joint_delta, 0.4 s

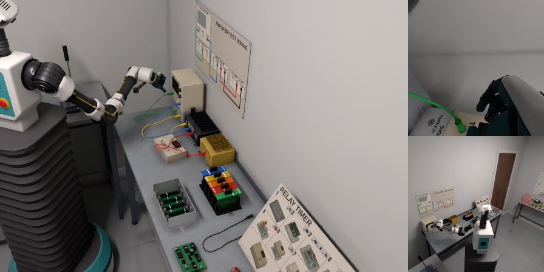R joints 30 18 80 18 -57 -57, 642 -397 151, 43 -51 -75, 77 64 1, 12, tips 18 28 107, 17 66 107, 6 43 75, -10 40 66, -21 39 59. Torso joints 451. Base. Camera -1124 -1164 1207, 78 23 -58, 31 -95 3

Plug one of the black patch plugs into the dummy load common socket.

R432596682612363623501t500499499i500500500m500500500r500500500l501500499 B500500500
